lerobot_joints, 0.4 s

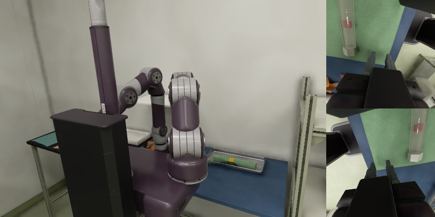R joints -27 23 53 92 -1 12 -61, 342 -44 859, 0 0 -100, 100 -1 0, 31. L joints -18 50 6 126 2 -1 -74, 351 97 860, 1 0 -100, -100 -1 -1, 30. Torso joints 767. Base. Camera -503 -461 1480, 82 51 -27, 51 -86 -6
{"right_j1.pos": -27.4, "right_j2.pos": 23.1, "right_j3.pos": 52.9, "right_j4.pos": 92.1, "right_j5.pos": -1.3, "right_j6.pos": 11.7, "right_j7.pos": -60.8, "right_grip.pos": 33, "left_j1.pos": -17.7, "left_j2.pos": 49.6, "left_j3.pos": 5.7, "left_j4.pos": 125.6, "left_j5.pos": 1.9, "left_j6.pos": -1.4, "left_j7.pos": -73.7, "left_grip.pos": 32, "t1.pos": 766.5, "forward.pos": 0.0, "left.pos": 0.0, "turn_left.pos": 0.0}

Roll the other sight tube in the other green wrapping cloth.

{"right_j1.pos": -28.2, "right_j2.pos": 26.8, "right_j3.pos": 53.8, "right_j4.pos": 89.5, "right_j5.pos": -0.7, "right_j6.pos": 9.4, "right_j7.pos": -60.5, "right_grip.pos": 33, "left_j1.pos": -17.2, "left_j2.pos": 52.6, "left_j3.pos": 7.7, "left_j4.pos": 124.8, "left_j5.pos": -0.3, "left_j6.pos": -5.3, "left_j7.pos": -72.0, "left_grip.pos": 32, "t1.pos": 766.6, "forward.pos": 0.0, "left.pos": 0.1, "turn_left.pos": 0.0}
